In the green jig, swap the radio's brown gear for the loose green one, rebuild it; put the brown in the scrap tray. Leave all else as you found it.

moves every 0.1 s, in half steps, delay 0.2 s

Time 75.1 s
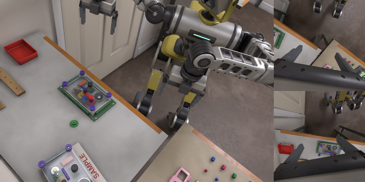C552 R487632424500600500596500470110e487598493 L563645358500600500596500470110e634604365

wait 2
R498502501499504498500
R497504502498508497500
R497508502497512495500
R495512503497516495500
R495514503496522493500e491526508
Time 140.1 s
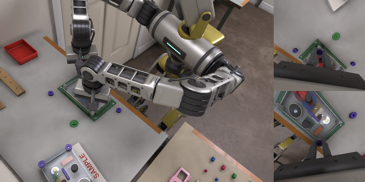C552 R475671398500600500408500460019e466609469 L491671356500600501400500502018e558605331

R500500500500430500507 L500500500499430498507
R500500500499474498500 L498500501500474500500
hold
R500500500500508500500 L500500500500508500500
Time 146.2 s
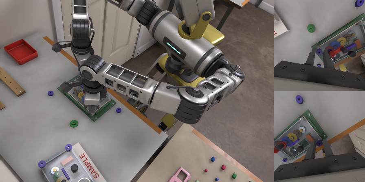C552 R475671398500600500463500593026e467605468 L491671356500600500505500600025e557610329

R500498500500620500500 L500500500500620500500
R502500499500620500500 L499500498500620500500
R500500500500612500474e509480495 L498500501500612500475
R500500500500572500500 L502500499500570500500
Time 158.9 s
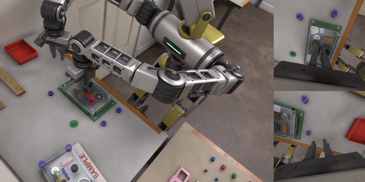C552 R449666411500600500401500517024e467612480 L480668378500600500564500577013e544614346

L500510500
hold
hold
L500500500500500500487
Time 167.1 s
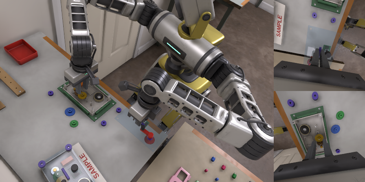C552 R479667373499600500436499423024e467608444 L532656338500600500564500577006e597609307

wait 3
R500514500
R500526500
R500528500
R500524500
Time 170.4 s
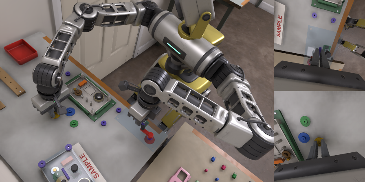C552 R457680351500600500436500423012e474620421 L532656338500600500564500577006e597609307

hold
R500500500500500500512
hold
hold
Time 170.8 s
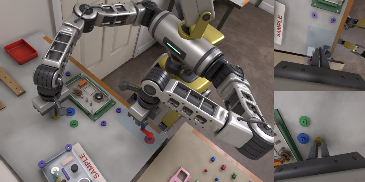C552 R457681351499600500436500423012e474621421 L532656338500600500564500577006e597609307

hold
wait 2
R500480500
R502458503e502472503
R511436515
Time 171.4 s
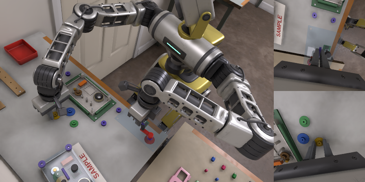C552 R457681351499600500436500423024e474621421 L532656338500600500564500577006e597609307

R520430532
R534452557
R549480576
R554496584
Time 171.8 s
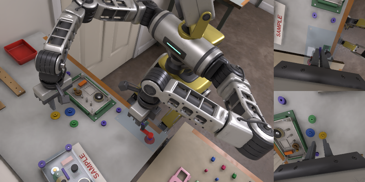C552 R460667356499600500436499423024e473614426 L532656338500600500564500577006e597609307

R552502581
R541506564
R528508542
R513506520
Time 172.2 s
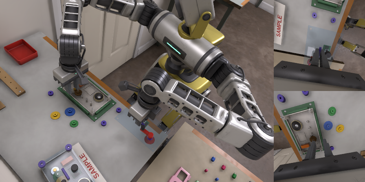C552 R472666373499600499436499423024e467610444 L532656338500600500564500577006e597609307

hold
R501502502
hold
hold
hold
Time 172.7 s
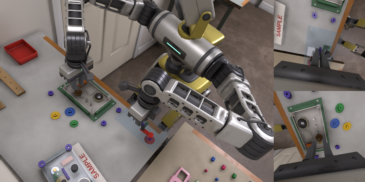C552 R474667377499600500436499423024e466610449 L532656338500600500564500577006e597609307

hold
R500514500e501500497
R500528500e499506498
R500532500e498510497
R499530498
R500526500
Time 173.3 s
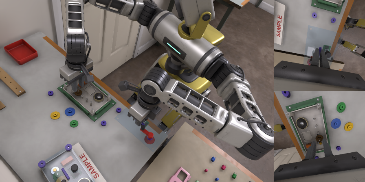C552 R474670377499600500436500423024e466610449 L532656338500600500564500577006e597609307

R500520500
R500512500
hold
hold
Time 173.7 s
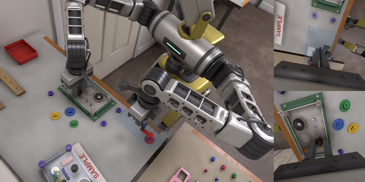C552 R474676377500600500436500423024e465613448 L532656338500600500564500577006e597609307

R500498500500500500476
hold
hold
R500500500
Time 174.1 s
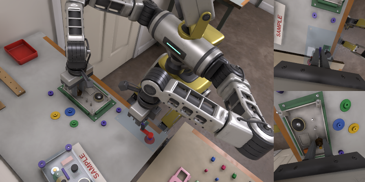C552 R474677377499600500436500423018e465613448 L532656338500600500564500577006e597609307

hold
hold
R500488500
R499474498
R492456493
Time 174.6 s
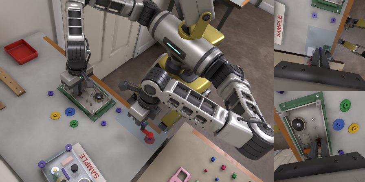C552 R474676377499600500436500423012e465613448 L532656338500600500564500577006e597609307

R480448484
R457464464
R438492450
R441530453
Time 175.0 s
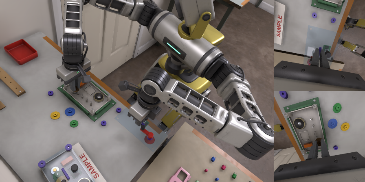C552 R471667374499600500436499423012e466610447 L532656338500600500564500577006e597609307

R455556465
R476560481
R492550493
R499534498
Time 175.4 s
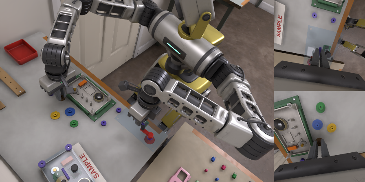C552 R460674365500600500436500423012e468614438 L532656338500600500564500577006e597609307

R500522500
R500510500
hold
hold
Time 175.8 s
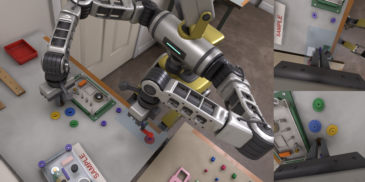C552 R459681365499600500436500423012e467618436 L532656338500600500564500577006e597609307

R501500502500500500512
hold
hold
hold
hold
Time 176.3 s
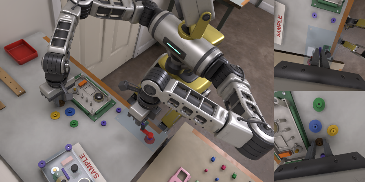C552 R460681365499600500436500423024e467618437 L532656338500600500564500577006e597609307

hold
R500480500
R501456497e505474497
R509434488e511464487
R522430474e518466474
R540452448e527478450
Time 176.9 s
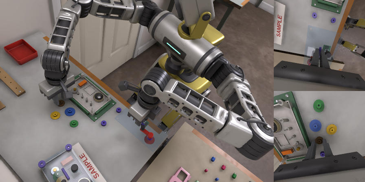C552 R459676365499600500436499423024e468616437 L532656338500600500564500577006e597609307

R556484428
R562510422
R556524428
R535534453
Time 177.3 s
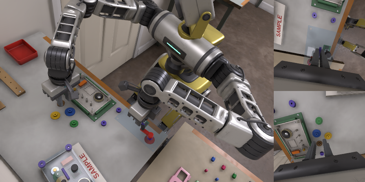C552 R467666355499600500436500423024e473611427 L532656338500600500564500577006e597609307

R516538480
R503524496
R502508499
hold
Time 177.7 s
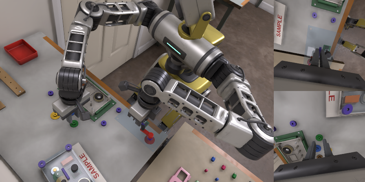C552 R475673344499600500436500423024e479615416 L532656338500600500564500577006e597609307

hold
hold
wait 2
R498516501
R498532501
